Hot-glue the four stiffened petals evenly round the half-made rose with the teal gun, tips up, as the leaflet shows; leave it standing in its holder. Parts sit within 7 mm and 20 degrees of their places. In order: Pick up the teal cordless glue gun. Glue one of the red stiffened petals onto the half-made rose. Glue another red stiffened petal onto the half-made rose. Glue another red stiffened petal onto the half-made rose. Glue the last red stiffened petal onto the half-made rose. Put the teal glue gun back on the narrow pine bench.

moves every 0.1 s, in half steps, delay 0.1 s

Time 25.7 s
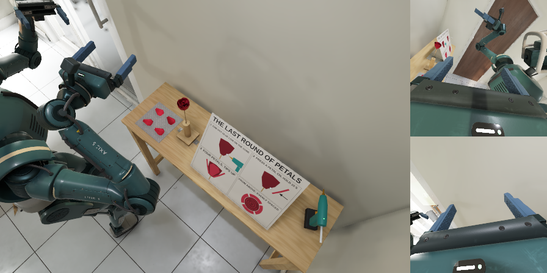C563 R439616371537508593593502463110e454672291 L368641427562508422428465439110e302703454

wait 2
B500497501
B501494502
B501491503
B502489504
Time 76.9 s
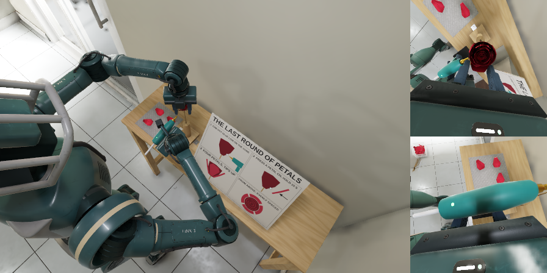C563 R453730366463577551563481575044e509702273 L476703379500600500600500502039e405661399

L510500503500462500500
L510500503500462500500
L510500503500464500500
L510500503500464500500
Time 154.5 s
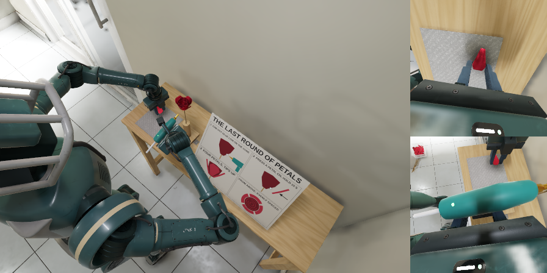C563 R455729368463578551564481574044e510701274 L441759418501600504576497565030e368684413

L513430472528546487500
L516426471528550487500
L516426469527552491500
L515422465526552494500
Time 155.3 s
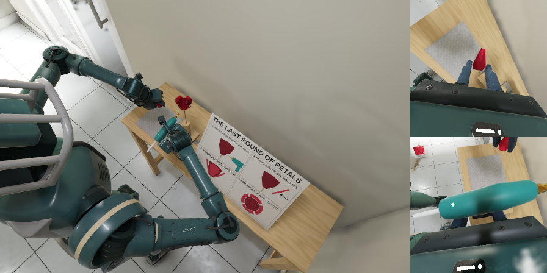C563 R455729369463578551564481575044e510701274 L447728405525592531597475495030e364668416

Re500500500 L515422442505552522500e541446494
L516430438495550528500
L516434438486546529500
L511446443480538528500
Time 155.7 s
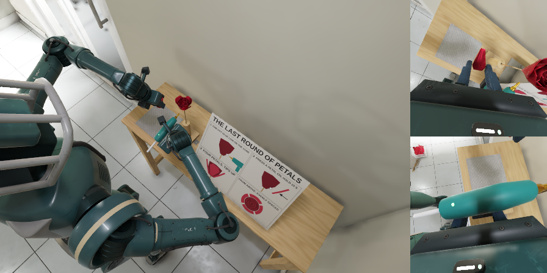C563 R455729368463578551564481575044e510701274 L450711393522594525590491457030e372658415

L509456451481532526500
L505470464484522521500
L504480476488514513500
L501490488494508507500
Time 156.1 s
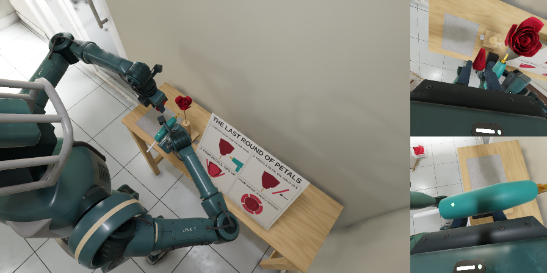C563 R455729368463578551564481575044e510701274 L452702383508599509578500438030e381653412

hold
L500500500500500500500
hold
R499498502
R498498506502506501500 L498500506500506500500
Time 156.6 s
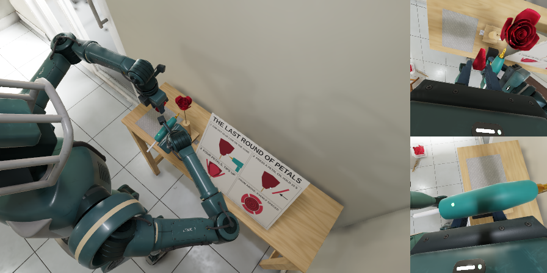C563 R455729369463578551564481575044e510701274 L453701382505600506576500435030e383652412

R496496514502512501500 L499500512500512500500
R493494519500518500500 L499500518500518500500
R493492521500522500500 L499500520500522500500
R494494517500520500500 L497500518501518498500
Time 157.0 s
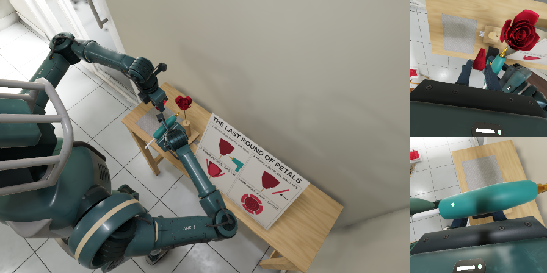C563 R454728372468577555571481568044e509702276 L452701384506600506569500428030e381653412

R496496514500514500500 L497500512501514498500
L498500506
R499498502
hold
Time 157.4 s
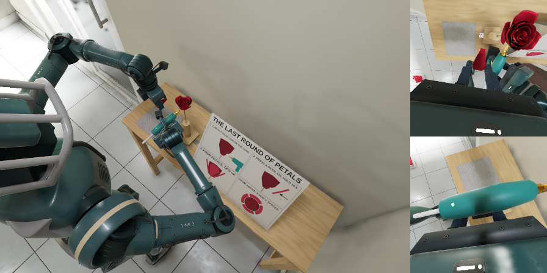C563 R454727374472577557576481562044e507703280 L452701387507600505563500422030e379653413

hold
R500498500500500500508
hold
R500498500500500500508
hold
R500498500501500498508
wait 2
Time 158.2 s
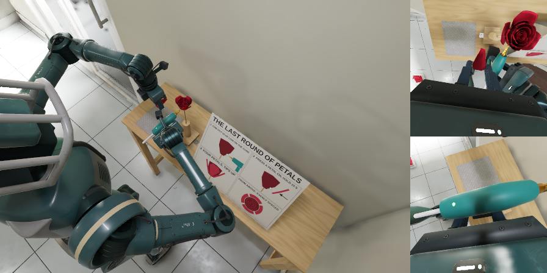C563 R454727374473577557576481562042e507703280 L452701387507600505563500422030e379653413

R501500498500500500508
hold
R498498499
R498496499
hold
R501496498
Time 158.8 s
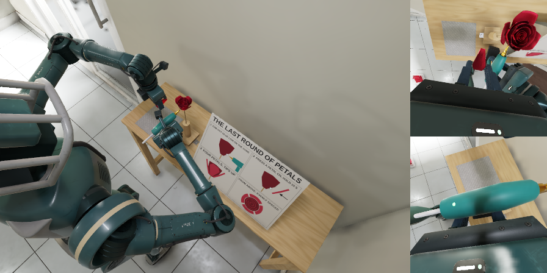C563 R453727374473578557576481562041e507703280 L452701387507600505563500422030e379653413

hold
R498496499
R498496499
hold
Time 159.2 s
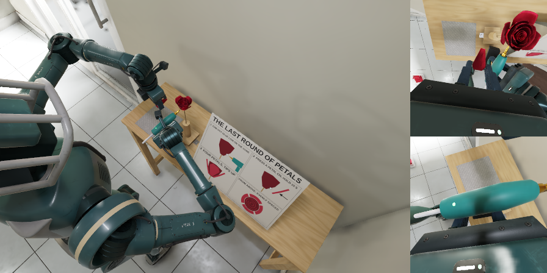C563 R453727374473578557576481562041e507703280 L452701387507600505563500422030e379653413

hold
R501498498
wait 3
R498496499500500500509
hold
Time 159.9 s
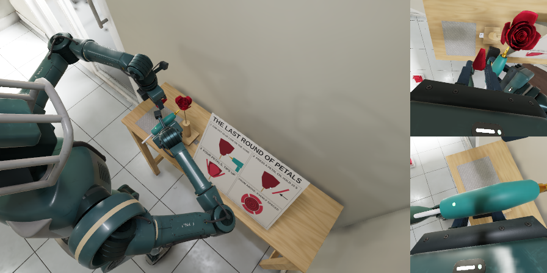C563 R453726373473578557576481562041e507703280 L452701387507600505563500422030e379653413

R498494499502500501509
hold
R501496498500500500509
R499496498
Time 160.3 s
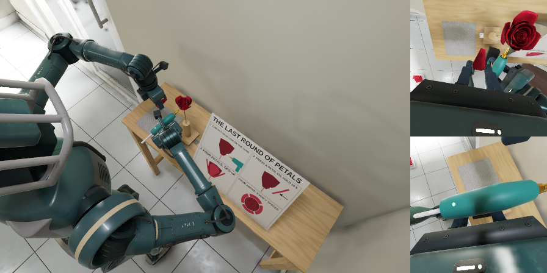C563 R453726373473577558576481562042e507703280 L452701387507600505563500422030e379653413

R498496499500500500509
R498496499
R500496500500500500509
R499496498
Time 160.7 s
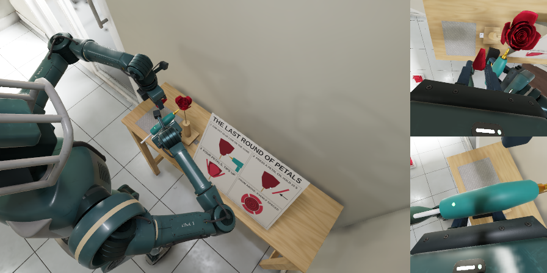C563 R453725373473577557576481562043e507703280 L452701387507600505563500422030e379653413

R499496498500500500509
hold
R500496500500500500509
hold
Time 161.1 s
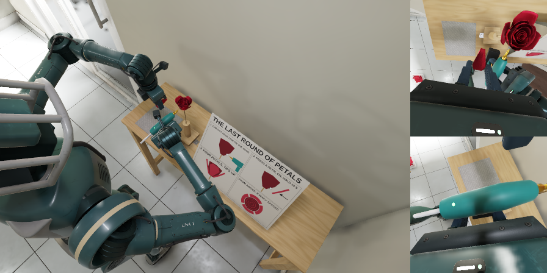C563 R452725373473577557576481562043e507703280 L452701387507600505563500422030e379653413

R498496499500500500509
hold
R500498500500500500509
hold
R500500500500500500509
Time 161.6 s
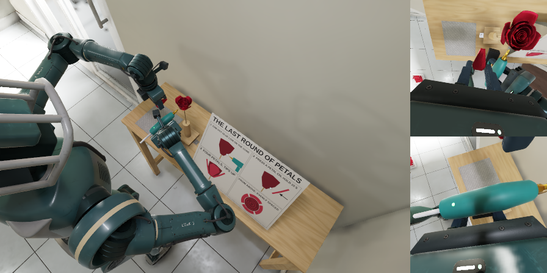C563 R452724373473578557576481562044e507703281 L452701387507600505563500422030e379653413

hold
R501500498500500500509
hold
R500498500500500500509
R500500500 L501500498
R499508498500500500509 L506506491
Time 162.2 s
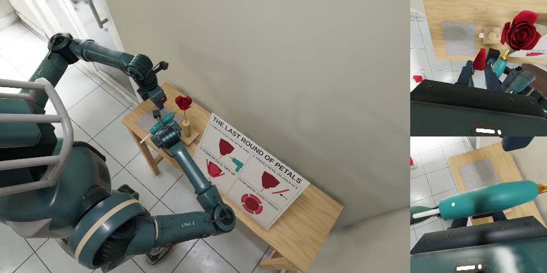C563 R452724373473578557576481562044e507703280 L452701387507600505563500422030e379653413

R497520495 L515514481
R495530495502500501509 L525524467
R493534494 L531530461
R495532495 L534532464
